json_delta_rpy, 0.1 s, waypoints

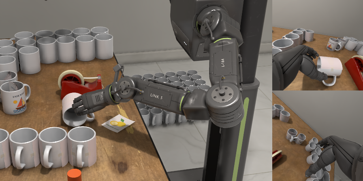R 535 -193 1153, 0 0 -100, 100 0 0, 81, tips 13 -10 103, 18 89 104, 3 90 105, -11 90 102, -24 88 86. L 489 164 909, 14 -77 -62, -98 -20 4, 62, tips 13 -2 105, 18 -76 106, 3 -77 105, -10 -78 102, -23 -79 90. Camera 629 1444 1654, -20 -85 -48, -98 22 2

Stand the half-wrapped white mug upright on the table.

{"right": {"position": {"x": -0.1, "y": 0.7, "z": 0.1}, "rotation": {"roll": 0.0, "pitch": -0.1, "yaw": 0.0}}, "left": {"position": {"x": 0.1, "y": -0.6, "z": -10.6}, "rotation": {"roll": 0.1, "pitch": 0.1, "yaw": 0.0}, "grip": 0.52, "thumb": {"thumb_x": 0.0, "thumb_y": -11.9, "thumb_z": 0.0}, "index": {"index_x": 0.0, "index_y": 10.9, "index_z": 0.0}, "middle": {"middle_x": 0.0, "middle_y": 12.0, "middle_z": 0.0}, "ring": {"ring_x": 0.0, "ring_y": 12.0, "ring_z": 0.0}, "little": {"little_x": 0.0, "little_y": 10.0, "little_z": 1.5}}}
